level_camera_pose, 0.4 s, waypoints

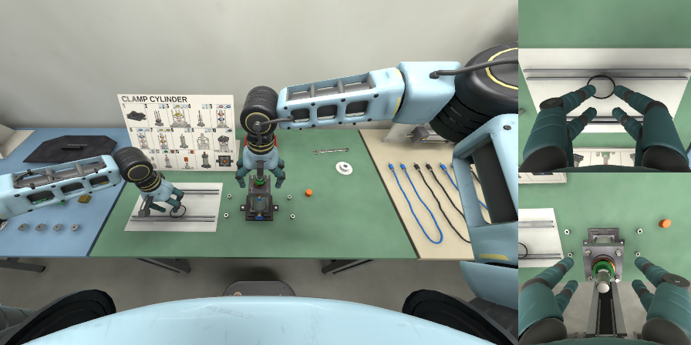R 4 418 277, 0 100 0, 100 0 -2, 82, tips 19 -49 131, 19 49 131, -19 49 131, -19 -48 131. L -303 558 263, 0 100 -1, -100 0 2, 23, tips 18 20 131, 19 -20 131, -19 -19 131, -19 19 131. Base. Head 0 54. Camera 623, 0 81 58, 100 0 0
R501605319500600500600500498082t500500500i500500500m500500500r500500500 L424640316500600499400500502023t500500500i500500500m500500500r500500500 B500500500 E500500

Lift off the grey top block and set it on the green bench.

R501613320500600500600500498082 Li500501500r500499499
